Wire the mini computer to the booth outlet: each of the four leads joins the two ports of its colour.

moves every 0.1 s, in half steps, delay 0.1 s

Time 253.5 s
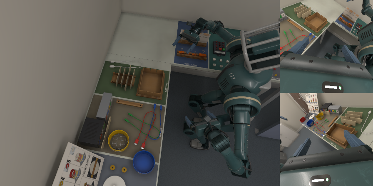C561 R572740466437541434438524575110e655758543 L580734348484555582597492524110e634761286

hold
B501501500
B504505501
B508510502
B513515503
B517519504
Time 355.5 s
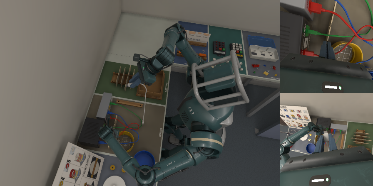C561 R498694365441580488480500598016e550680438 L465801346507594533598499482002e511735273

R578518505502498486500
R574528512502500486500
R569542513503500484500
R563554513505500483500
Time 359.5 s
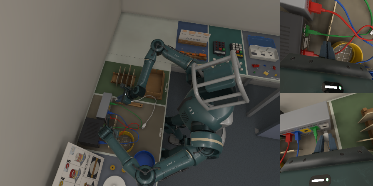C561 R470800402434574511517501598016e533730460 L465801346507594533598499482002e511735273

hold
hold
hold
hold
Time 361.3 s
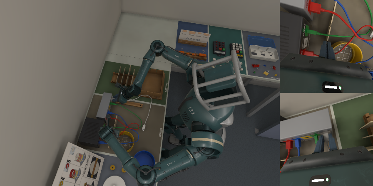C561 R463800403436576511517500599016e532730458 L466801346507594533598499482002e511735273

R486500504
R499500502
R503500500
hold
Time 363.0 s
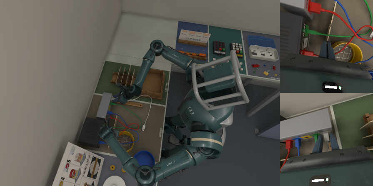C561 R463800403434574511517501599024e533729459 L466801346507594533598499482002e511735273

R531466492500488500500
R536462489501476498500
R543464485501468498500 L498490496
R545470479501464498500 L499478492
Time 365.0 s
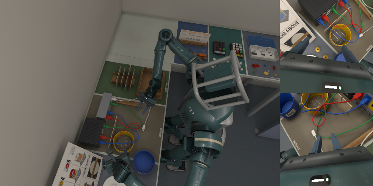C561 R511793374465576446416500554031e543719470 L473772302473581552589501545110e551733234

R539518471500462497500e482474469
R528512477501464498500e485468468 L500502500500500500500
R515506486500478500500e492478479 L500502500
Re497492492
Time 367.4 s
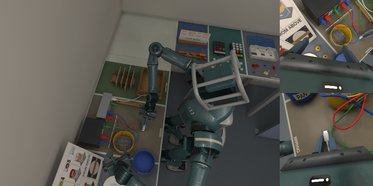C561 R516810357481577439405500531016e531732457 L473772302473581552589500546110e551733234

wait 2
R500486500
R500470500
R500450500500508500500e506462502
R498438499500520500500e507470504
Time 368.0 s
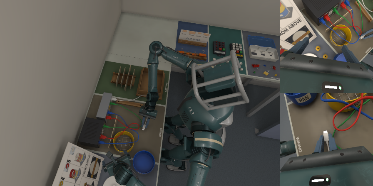C561 R516805357480577439405501532016e532728457 L473772302473581552589500546110e551733234

R495432493500530500500
R489434488500536500500
R482438478500538500500
R477444472500540500500e482478457
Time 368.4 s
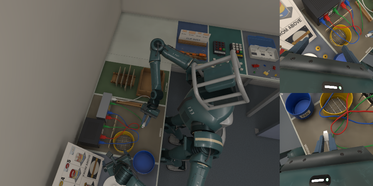C561 R514791355466577446416501554016e531725456 L473772302473581552589500546110e551733234

R472450465500540500500
R469454462499540502500
R461460463499540502500
R454466465500540500500
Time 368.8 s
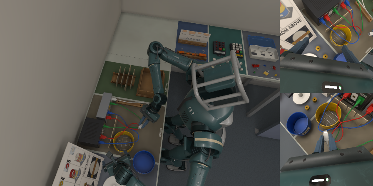C561 R507782347451577458435500576016e527721443 L473772302473581552589500546110e551733234

R446476468500540500500
R440484474500540500500e489486434
R435492483500538500500
R433498489502538501500
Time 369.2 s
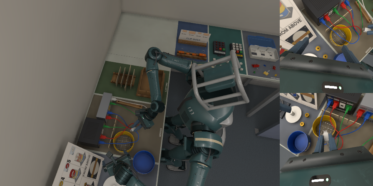C561 R495778342442577473459500591016e524718430 L473772302473581552589500546110e551733234

R432506493500540500500
R432510496499540502500
R433514500499538502500
R435516501502538501500
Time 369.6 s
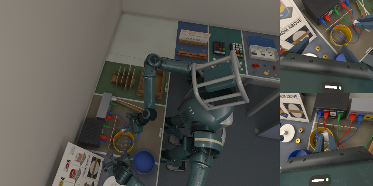C561 R481780341437577491486501599016e522721419 L473772302473581552589500546110e551733234

R438522504502540501500
R441528504500538500500
R442534508499532502500
R445538511499522502500
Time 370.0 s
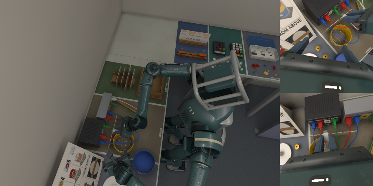C561 R468785342437577508513500599016e522727409 L473772302473581552589500546110e551733234

R448540510500512500500
R452540509
R462534507
R475524504
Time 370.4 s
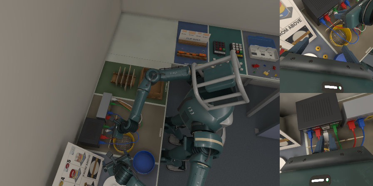C561 R458794344437577512518500598016e522734405 L473772302473581552589500546110e551733234

R487512502
R494504500
hold
hold
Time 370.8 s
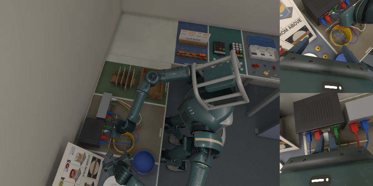C561 R457795344437577511518500598016e522735404 L473772302473581552589500546110e551733234

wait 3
R497508500
R496516502
R496524502
R499524502
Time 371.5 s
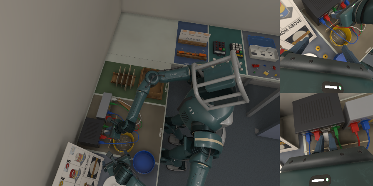C561 R456797344437577511518500598016e522737404 L473772302473581552589500546110e551733234

R500516500
hold
R493506502
R487506502
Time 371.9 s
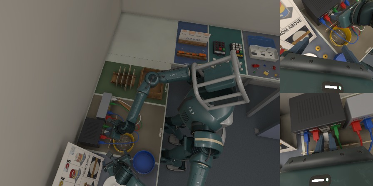C561 R456799344437577511518500598016e522738403 L473772302473581552589500546110e551733234

R479506503
R475502504
R476504506
R480504504500498503500
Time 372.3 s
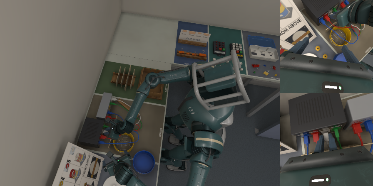C561 R454799345438578512518500598016e523739402 L473772302473581552589500546110e551733234

hold
hold
R478504504
R471504506
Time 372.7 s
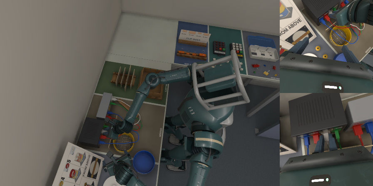C561 R453799345438577512518500598016e523739402 L473772302473581552589500546110e551733234

hold
R473504506
R487504502
R500504500
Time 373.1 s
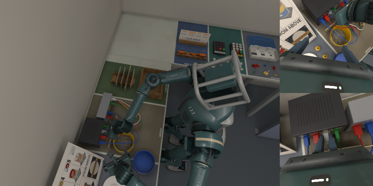C561 R453799345439578511518500598016e523739402 L473772302473581552589501546110e551733234

R503504500
hold
hold
R503502500498500499510
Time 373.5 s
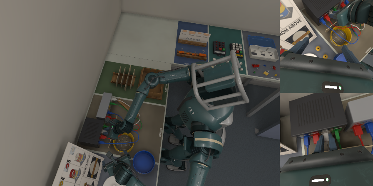C561 R453800345436576511517500598016e522738403 L473772302473581552589500546110e551733234

R503502500498500499508
hold
hold
hold
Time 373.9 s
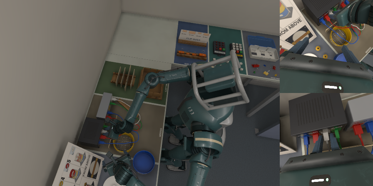C561 R453800345437577511517500598024e522738403 L473772302473581552589500546110e551733234

hold
R517480496
R535458494
R555444501500502500500e497448524
R567446514501506498500
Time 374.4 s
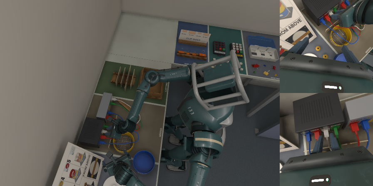C561 R458794344437577511517501598024e522735405 L473772302473581552589500546110e551733234

R577458533500508497500
R582474549498510496476
R584488558498512496500
R586498560501512496500
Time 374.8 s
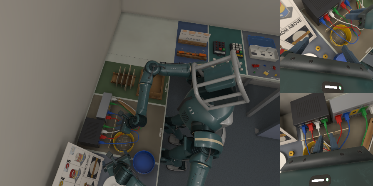C561 R476786353439578514524501597013e522725417 L473772302473581552589500546110e551733234

R586508557501512496500
R586518554500512494500
R587528553498512496500
R584534550498510496500
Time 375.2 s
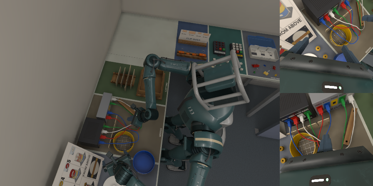C561 R492788363442579518530501595000e522724424 L473772302473581552589500546110e551733234

R569530540501510496500e501508514
R550522531501510496500
R526512515500508497500
R510506506500504497500
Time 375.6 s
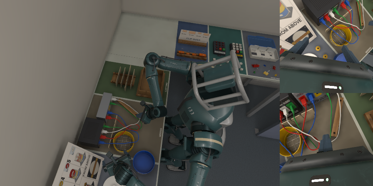C561 R505794370445581522537501593000e522726429 L473772302473581552589500546110e551733234

hold
hold
hold
R479520506498492499500
R458542508498484496500
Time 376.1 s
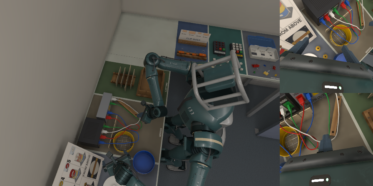C561 R505794371446581522538500593000e522726429 L473772302473581552589500546110e551733234

R443560514498482496500
R443564511498482496500
R457556510498488499500
R472542510500494500500
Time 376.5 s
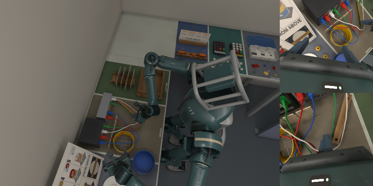C561 R494806373446583514526500597000e523733435 L473772302473581552589500546110e551733234

R488524511500498500500
R498510517
R507502525e506492521
R510500531e508488531
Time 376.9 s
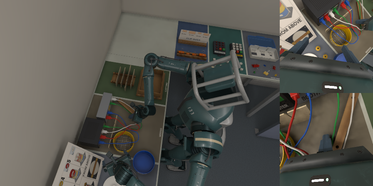C561 R492811375446583513524500597000e523735437 L473772302473581552589500546110e551733234

R513500533e509492529
R514500536e509490532
R515500534e510494531
R515500532
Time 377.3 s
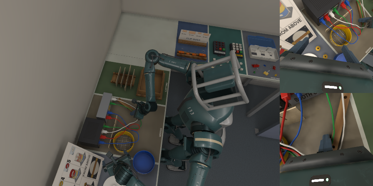C561 R495810383446583513524500597000e525732444 L473772302473581552589500546110e551733234

R515502529
R513498525
R509494511
R501488496
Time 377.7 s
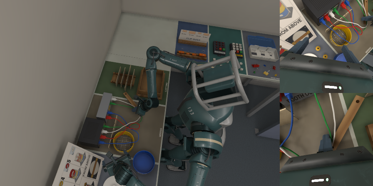C561 R497811388446583513524500597000e527732448 L473772302473581552589500546110e551734234

R499476483
R503460479
R514440472500498503500e497462482
R526426467502498507540
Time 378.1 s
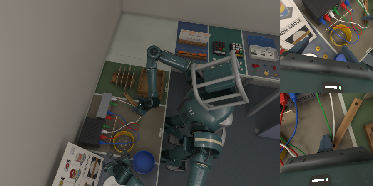C561 R498804385446583513524500597000e527727446 L473772302473581552589500546110e551733234

R542420468502498510540
R555428474502498510540
R550442483502496510540
R536460489503496508540
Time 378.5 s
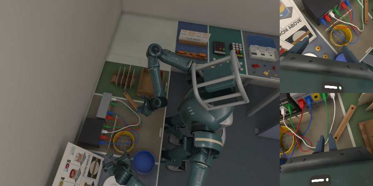C561 R507789379440579513522500598024e526719441 L473772302473581552589500546110e551733234

R518480495502498504540
R505494497500500503540
R498498499500500500540
R500500500500500500540
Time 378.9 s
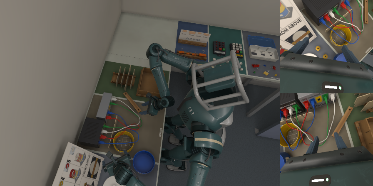C561 R510785378437577513521500598060e526718439 L473772302473581552589500546110e551733234

R500500500500500500540
R500502500500500500537
hold
hold
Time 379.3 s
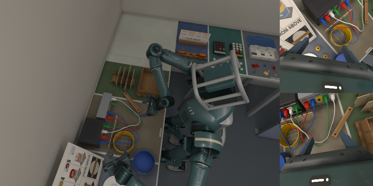C561 R510785378437577513521500598096e526718439 L473772302473581552589500546110e551733234

hold
R494508510500516500460e497500492
R487518523500532500460
R481530534500540500460
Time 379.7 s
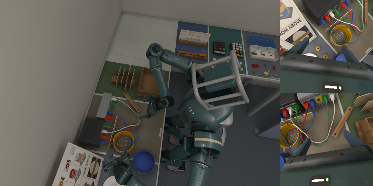C561 R510785379438577516524500597109e526718439 L473772302473581552589500546110e551733234

R478538540498540499460
R476540543498540499460
R476540543501540498460
R477540541500540500468
